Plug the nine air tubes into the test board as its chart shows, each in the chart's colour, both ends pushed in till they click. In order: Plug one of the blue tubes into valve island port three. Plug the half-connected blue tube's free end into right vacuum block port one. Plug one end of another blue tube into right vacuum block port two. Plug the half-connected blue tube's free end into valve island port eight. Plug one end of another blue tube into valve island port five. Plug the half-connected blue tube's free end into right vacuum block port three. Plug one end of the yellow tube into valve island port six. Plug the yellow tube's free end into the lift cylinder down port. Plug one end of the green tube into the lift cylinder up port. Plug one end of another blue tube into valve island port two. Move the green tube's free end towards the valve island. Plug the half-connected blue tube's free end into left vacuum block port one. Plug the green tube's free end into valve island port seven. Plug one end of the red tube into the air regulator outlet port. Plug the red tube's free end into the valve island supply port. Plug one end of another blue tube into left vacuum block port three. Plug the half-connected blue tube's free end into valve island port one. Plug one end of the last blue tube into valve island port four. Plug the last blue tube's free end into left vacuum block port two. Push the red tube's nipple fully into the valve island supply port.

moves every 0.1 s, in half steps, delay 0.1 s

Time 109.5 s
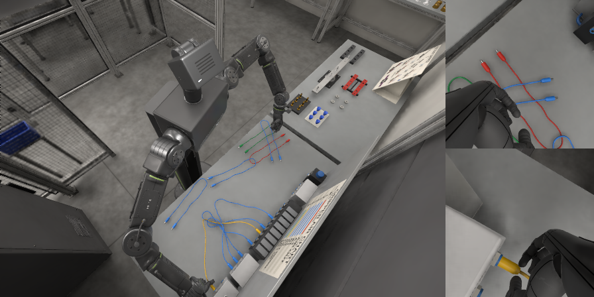C563 R493777218564570532446570454009t515524591i515554591m505537559r492534554l482534548e431691261 L581753409448554434438423486010t515477590i514444592m505463562r492466555l482467550e550668484

R468464510502496496500i500500501l500500501 L426520469516564456500
R469448517500490492500t499501500i500499500r500500501l500500501 L426530469514564455500
R479430533504482486500t500501500l500500501 L431536471509564454500
R493422552504472480500 L435542473505562455500
R510422574507466478500 L440546476499562455500
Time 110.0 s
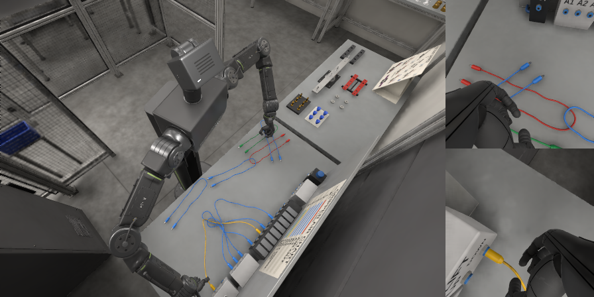C563 R488768222565567536453573451010t514523591i514555591m505537562r492534555l482534549e425681261 L566759404446578467416447513010t515477590i514444592m505463562r492466555l482467550e552671483

R527428592508464474500 L442550477497560455500
R536442605511462474500 L447554480492560456500
R543456613513462472500 L453558483491558457500
R547470614514460474500 L458562487487558458500
R551484616514460474500 L464564490484556461500
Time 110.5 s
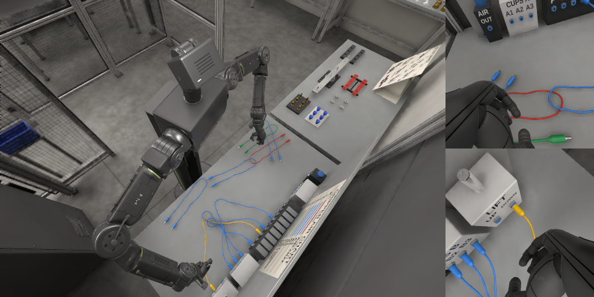C563 R494756241564553556479582447010t514524591i514555591m505537562r492534555l482534549e421665260 L556770400462591483417475550010t515477590i514444592m505463562r492466555l482467550e553679480

R552504614517460474500 L471562491481554464500
R550518606517464477500 L478558496482550468500
R534520577514474482500 L483542499488536478500
hold
R505504517503494494500
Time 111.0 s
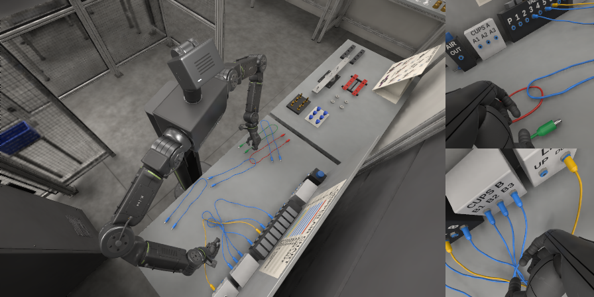C563 R503757262555537575504588453010t514524591i514555591m505537562r492534555l482534549e422672260 L551782398478596483436499577010t515477590i514444592m505463562r492466555l482467550e551688478

R500500506
L499500501499500499500
hold
hold
hold
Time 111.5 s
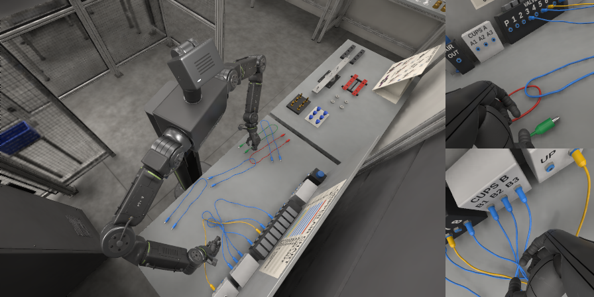C563 R503757263554535576506589454010t514524591i514555591m505537562r492534555l482534549e422674260 L551782398479596483437500578010t515477590i514444592m505463562r492466555l482467550e551689478

hold
L494516500500498500500t500499501i500501500
L489532497500496500500t500497500i501503499m500500499l501500499e499526487
L487542498t500498500i500502500m500501500l501500500
L490540498500496500500i500502499
L493536501t500496498i500504498m500500499r500500499l500500499
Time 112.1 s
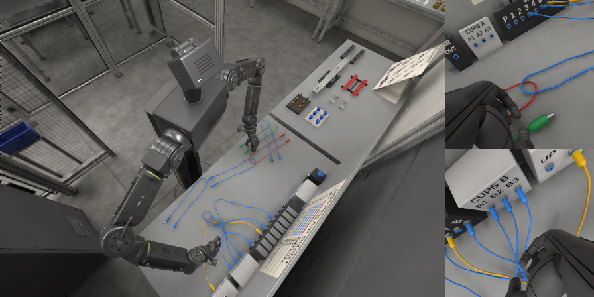C563 R503757263554535576506589454010t514524591i514555591m505537562r492534555l482534549e422674261 L550787397479596482436500577007t515475590i515447591m505464562r492466555l482467550e550692477

L494530500t500501500i500501500m500499500r499500500l499500500
L496520501t500498499i500503499l500500499
Lt500501501i500499501m500500501r500500501l500500501
Lt500499500i500502500
Lt500496499i500504499m500500498r500500498l500500499
Lt501493498i501507497m500500497l501500498
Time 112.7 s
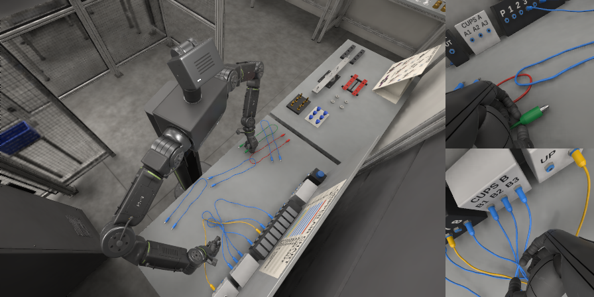C563 R503757263554535576506589454010t514524591i514555591m505537562r492534555l482534549e422674261 L549792397479596482435500576004t515473589i515449591m505463562r492466556l482467550e549697475

Li501506497
L501494501t501495499i501505499m500500497r500500498l501500498
L501480501t500498500i500502500r500500498
L499458501t500500501i500500501m500500497r500500498l500500498
L499434501t500499500i500501500r500500498l500500498
